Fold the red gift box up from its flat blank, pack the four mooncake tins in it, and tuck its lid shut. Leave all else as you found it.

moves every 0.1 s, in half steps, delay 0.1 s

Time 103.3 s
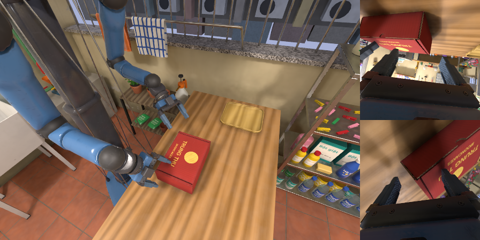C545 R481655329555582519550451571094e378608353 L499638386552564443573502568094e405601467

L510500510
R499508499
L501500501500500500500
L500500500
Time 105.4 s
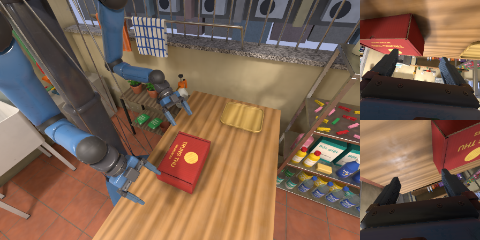C545 R474637306558580488544481588094e376607357 L502638389551567446573500568094e405601465

R500500500499500501500
hold
hold
hold
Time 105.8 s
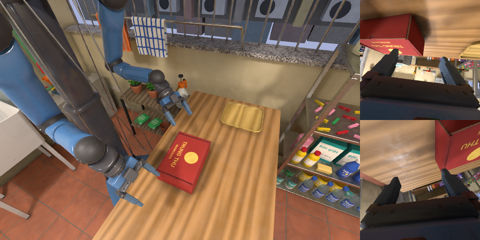C545 R474637306557581487544483588094e376607358 L502638389551567446573500568094e406601465

hold
hold
hold
hold
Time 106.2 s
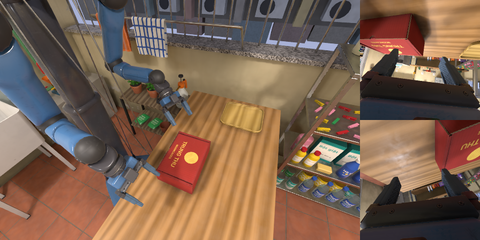C545 R474637306558581487544483588094e376607358 L502638389551567446573500568094e406601465

hold
hold
hold
hold
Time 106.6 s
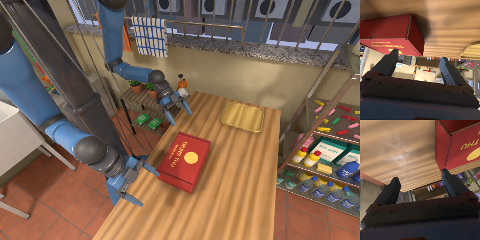C545 R474637306558581487544483588094e376607358 L502638389551567446573500568094e406601465

done
